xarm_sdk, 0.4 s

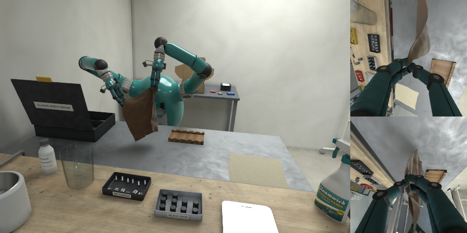R 545 -76 240, 21 57 -79, -98 11 -18, 0, tips 0 -7 147, 12 5 148, -12 6 147. L 535 107 337, 39 -4 -92, -92 -1 -39, 0, tips 0 7 147, 12 -3 148, -12 -4 148. Base. Camera 1670 389 621, -92 -14 -36, -16 99 3
right.set_servo_cartesian([545.3, -75.8, 239.6, -166.9, 35.5, -88.9])
right.set_gripper_position(0)
right.move_thumb(0.0, -7.4, 146.6)
right.move_index(11.5, 4.6, 148.4)
right.move_middle(-11.5, 5.7, 147.5)
left.set_servo_cartesian([535.2, 106.9, 336.8, -157.0, -2.3, -90.6])
left.set_gripper_position(0)
left.move_thumb(0.0, 6.7, 146.7)
left.move_index(11.5, -3.3, 148.2)
left.move_middle(-11.5, -3.9, 147.8)
base.move(0.0, 0.0, 0.0)

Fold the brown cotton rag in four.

right.set_servo_cartesian([546.5, -88.4, 263.9, -165.0, 23.2, -85.3])
right.move_thumb(0.0, 3.0, 142.2)
right.move_index(11.5, -4.2, 144.5)
right.move_middle(-11.5, -1.4, 144.3)
left.set_servo_cartesian([541.4, 110.1, 318.2, -158.9, -3.9, -91.5])
left.move_thumb(0.0, -3.6, 142.3)
left.move_index(11.5, 5.5, 144.4)
left.move_middle(-11.5, 4.4, 144.2)
base.move(0.0, 0.1, 0.0)
